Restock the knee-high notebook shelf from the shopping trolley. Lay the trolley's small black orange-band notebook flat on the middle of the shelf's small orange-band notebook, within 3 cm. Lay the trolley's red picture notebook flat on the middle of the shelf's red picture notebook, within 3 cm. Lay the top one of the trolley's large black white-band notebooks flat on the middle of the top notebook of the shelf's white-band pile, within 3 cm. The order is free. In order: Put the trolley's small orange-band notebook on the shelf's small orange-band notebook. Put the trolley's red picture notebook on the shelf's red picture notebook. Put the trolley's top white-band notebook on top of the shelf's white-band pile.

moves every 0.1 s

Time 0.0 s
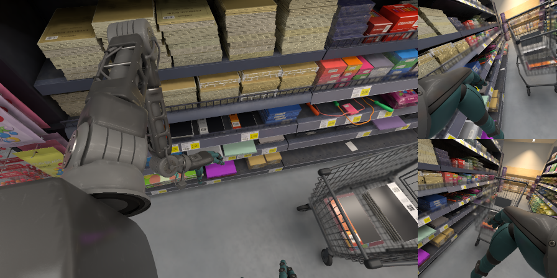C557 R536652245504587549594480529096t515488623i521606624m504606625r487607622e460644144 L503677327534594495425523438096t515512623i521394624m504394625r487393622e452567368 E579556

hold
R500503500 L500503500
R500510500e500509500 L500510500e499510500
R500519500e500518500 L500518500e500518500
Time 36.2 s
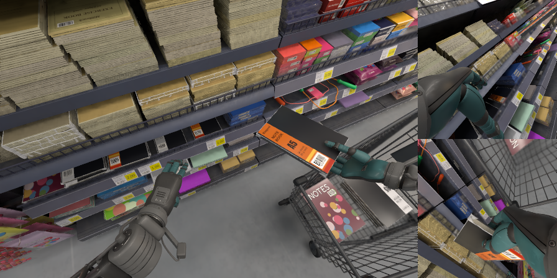C560 R584619313426491567493600506009t515544623i521568625m503569624r488569621e645572193 L478637291509591541480542412096t515512623i521394624m504394626r488393622e399627200 E480560

B499516546
B500511532
B500506516
hold
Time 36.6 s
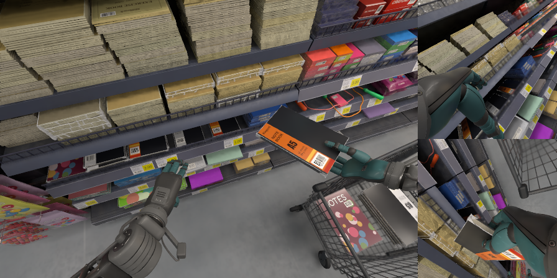C560 R584619313426491567493600506009t515544623i521568625m503569624r488569621e644572195 L478637291509591541480542412096t515512623i521394624m504394626r488393622e398627197 E480560

hold
Rt502527485m501493498
hold
hold
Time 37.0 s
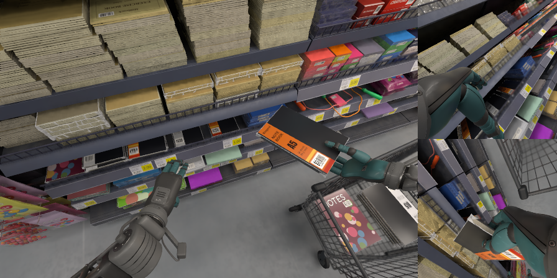C560 R584619313426491567493600506009t515544623i521568625m504569624r488569621e644572195 L478637291509591541480542412096t515512623i521394624m504394626r488393622e398627197 E480560

hold
hold
R503502502499502501500
R505506504498505502500
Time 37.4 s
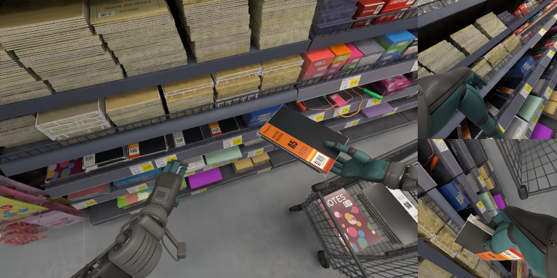C560 R585620313428492569493600505009t515544623i521568625m504569624r488569621e644571196 L478637291509591541480542412096t515512623i521394624m504394626r488393622e398627197 E480560

R507511507497508503500
R509514509496511504500
R511517512495514505500
R512520513494516505500
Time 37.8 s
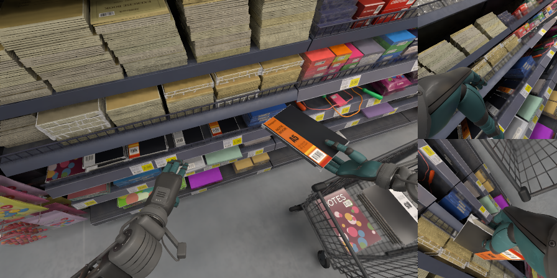C560 R589626318441493580488599500009t515544623i521568625m504569624r488569621e646568200 L478637291509591541480542412096t515512623i521394624m504394626r488393622e398627197 E480560

R507521512494514505500
R501520510495512504500
R495518509496510503500
R485519506497508503500
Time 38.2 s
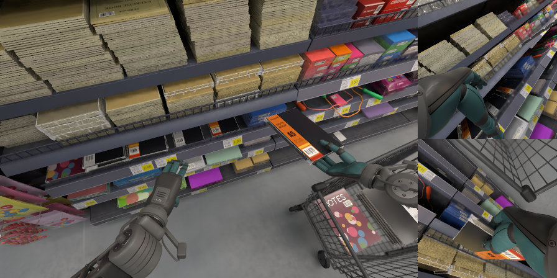C560 R590635322455497589483598495009t515544623i521568625m504569624r488569621e649557216 L478637291509591541480542412096t515512623i521394624m504394626r488393622e398627197 E480560

R473519504498505502500
R464520501498503501500
R457520497499500500500
R453519495499498500500
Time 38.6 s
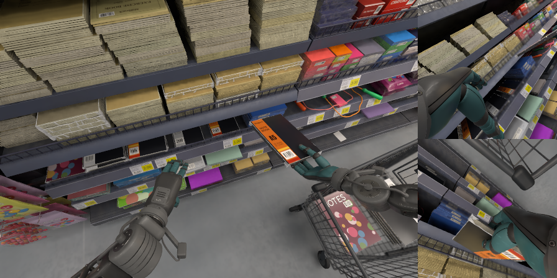C560 R575643322458498591482598493009t515544623i521568625m504569624r488569621e647554239 L478637291509591541480542412096t515512623i521394624m504394626r488393622e398627197 E480560

R450518494500497500500
R450519494500497499500
R453524493501499497500
R457530491501502495500
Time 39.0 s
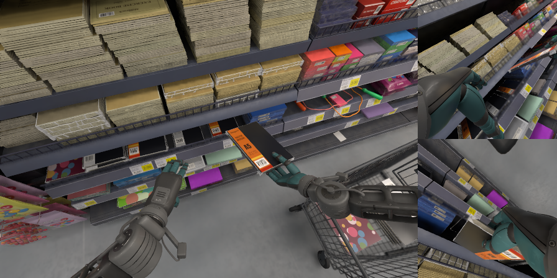C560 R555653319456500590485599493009t515544623i521568625m504569624r488569621e644569254 L478637291509591541480542412096t515512623i521394624m504394626r488393622e398627197 E480560

R464538489501505493500
R471543489501508492500
R476546495501511491500
R478544505500511491500
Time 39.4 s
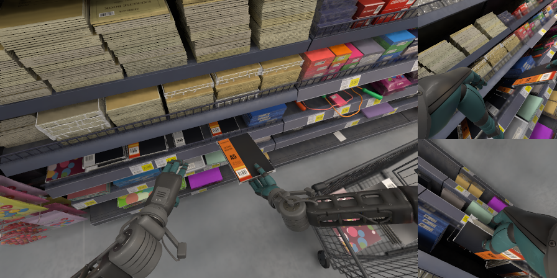C560 R543671316467504594497600495009t515544623i521568625m504569624r488569621e634593267 L478637291509591541480542412096t515512623i521394624m504394626r488393622e398627197 E480560

R480535523500508493500e465538522
R482524539500505496500
R485514550
R486509552
